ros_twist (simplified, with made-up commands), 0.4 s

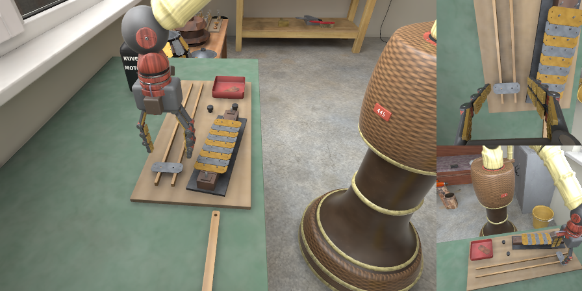R 821 -8 76, -1 0 -100, -93 36 1, 89. Camera 824 507 504, -18 -74 -65, -97 26 -2

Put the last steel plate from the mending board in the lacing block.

twist: {linear: {x: 0.019, y: 0.012, z: -0.052}, angular: {x: 0.00, y: 0.00, z: 0.03}}
gripper: {position: 0.089}
